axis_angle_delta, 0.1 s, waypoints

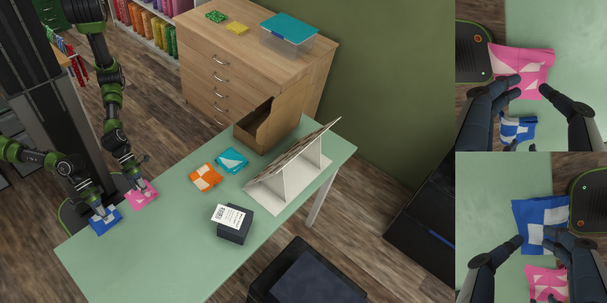R 418 -84 52, 21 1 -98, -98 5 -21, 28, tips 0 -20 145, 12 27 148, -12 24 148. L 417 89 54, 21 -2 -98, 98 1 21, 27, tips 0 20 145, 12 -24 148, -12 -22 147. Base. Camera 1193 -192 1204, -45 46 -77, 69 72 2

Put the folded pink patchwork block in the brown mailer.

right position: -1.9 0.1 1.6; rotation: 0.18 -0.95 0.26 5.2; gripper: 2.8; thumb: 0.0 -0.3 0.0; index: 0.0 -0.4 -0.2; middle: 0.0 -0.2 -0.1
left position: -1.8 -0.1 1.7; rotation: -0.18 -0.98 -0.10 5.0; gripper: 2.8; thumb: 0.0 0.3 0.0; index: 0.0 0.1 -0.1; middle: 0.0 0.0 -0.1
base: 0.0 0.0 0.0
